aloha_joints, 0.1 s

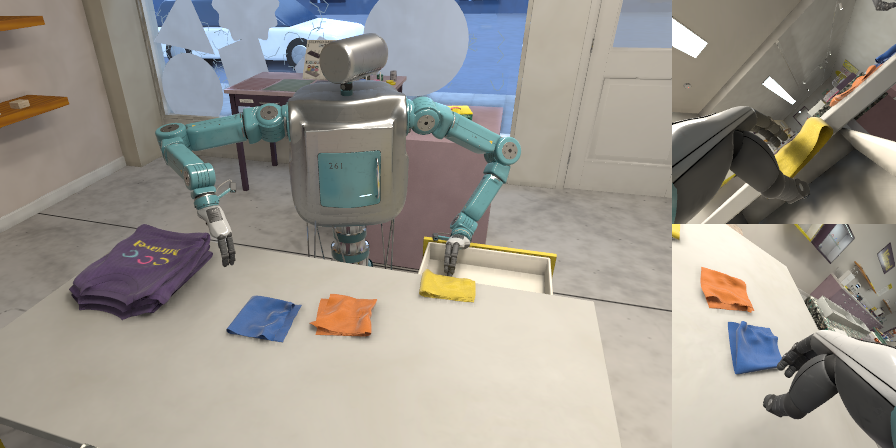R joints 64 83 -61 117 77 -50 12, 471 -351 937, 0 0 -100, 91 41 0, 40, tips 15 19 124, 22 74 125, 4 74 125. L joints -2 68 -52 110 -101 -47 147, 396 274 794, 72 -27 -64, -60 22 -77, 67, tips 15 -6 124, 21 -88 126, 4 -88 125. Torso joints 277. Base. Camera 1570 -64 1618, -88 1 -48, 3 100 -4
[-0.033, 1.178, -0.907, 1.924, -1.769, -0.819, 2.568, 0.70, 0.015, -0.006, 0.124, 0.021, -0.088, 0.126, 0.004, -0.088, 0.125, 1.115, 1.441, -1.066, 2.039, 1.338, -0.881, 0.208, 0.42, 0.015, 0.019, 0.124, 0.022, 0.074, 0.125, 0.004, 0.074, 0.125, 0.277, 0.000, 0.000, 0.000]

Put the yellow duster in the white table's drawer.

[-0.001, 1.149, -0.900, 1.909, -1.757, -0.779, 2.557, 0.70, 0.015, -0.006, 0.124, 0.021, -0.088, 0.126, 0.004, -0.088, 0.125, 1.115, 1.441, -1.066, 2.039, 1.338, -0.881, 0.208, 0.42, 0.016, 0.019, 0.124, 0.022, 0.074, 0.125, 0.004, 0.073, 0.125, 0.277, 0.000, 0.000, 0.000]
